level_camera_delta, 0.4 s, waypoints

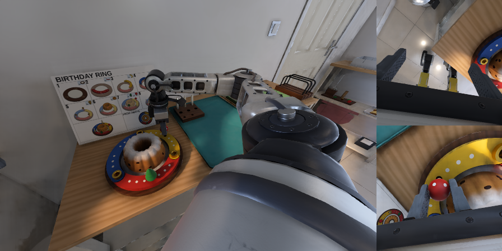R -106 362 408, 0 100 0, 23 0 -97, 35. L -399 206 89, 0 100 0, 58 0 81, 110. Base. Head -54 40. Camera 440, 0 64 77, 100 0 0

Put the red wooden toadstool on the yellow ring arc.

R501508501500500500495 L500500500 B500500500
